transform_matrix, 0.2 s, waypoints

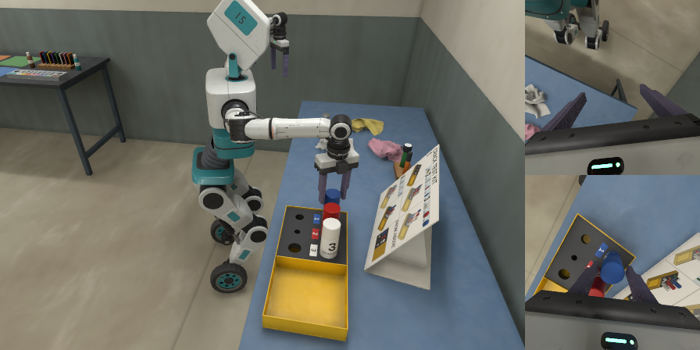R 341 -638 153, 0 0 -100, 98 17 0, 66. L 314 343 258, 0 0 -100, -31 95 0, 128. Base. Camera 13 -1537 888, 9 82 -57, 99 -12 -1
right matrix: -0.175 0.985 0.002 0.341 0.985 0.175 0.002 -0.638 0.002 0.002 -1.000 0.153; gripper: 0.066
left matrix: -0.950 -0.312 0.002 0.314 -0.312 0.950 0.000 0.343 -0.002 -0.001 -1.000 0.258; gripper: 0.128
base: 0.000 0.000 0.000

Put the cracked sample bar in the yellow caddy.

right matrix: -0.174 0.985 0.003 0.340 0.985 0.174 0.002 -0.637 0.001 0.003 -1.000 0.171
